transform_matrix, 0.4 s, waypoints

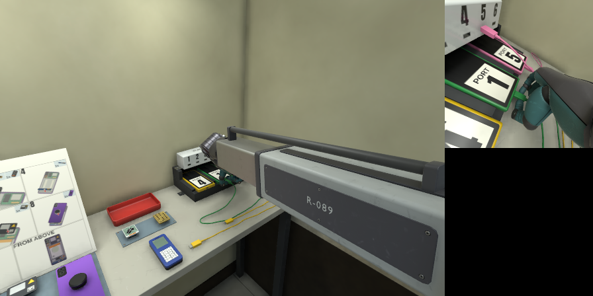R 777 -49 790, 17 11 -98, 20 -98 -8, 0, tips 14 34 102, 18 62 104, 7 31 71, -8 28 66, -17 31 57. Base. Camera 54 288 1253, 86 -37 -36, -40 -92 -1
matrix: 0.966 0.198 0.167 0.777 0.181 -0.977 0.113 -0.049 0.186 -0.079 -0.979 0.790; gripper: 0.000; thumb: 0.014 0.034 0.102; index: 0.018 0.062 0.104; middle: 0.007 0.031 0.071; ring: -0.008 0.028 0.066; little: -0.017 0.031 0.057
base: 0.000 0.000 0.000

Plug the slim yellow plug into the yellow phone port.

matrix: 0.966 0.198 0.166 0.777 0.181 -0.977 0.112 -0.049 0.185 -0.079 -0.980 0.789; gripper: 0.008; thumb: 0.017 0.027 0.104; index: 0.018 0.066 0.105; middle: 0.006 0.035 0.085; ring: -0.009 0.030 0.073; little: -0.018 0.032 0.066
